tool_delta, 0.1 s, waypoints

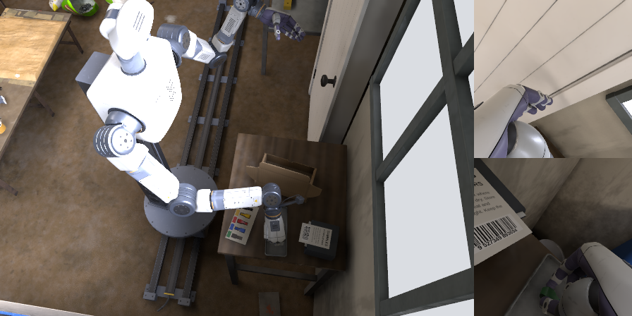R 120 1406 390, 7 100 0, 7 0 -100, 3, tips 15 34 124, 16 59 125, 6 44 68, -10 40 59, -21 40 54. L 168 985 1037, 38 21 -90, -84 -32 -43, 96, tips 15 12 123, 21 -106 124, 4 -106 125, -13 -107 122, -28 -104 102. Base. Camera 1435, -3 88 47, 100 3 0

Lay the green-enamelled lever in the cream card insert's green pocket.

R494500480498502487497t501511496i502488496m500500497r500501498l500501498 L499500500 B500500500
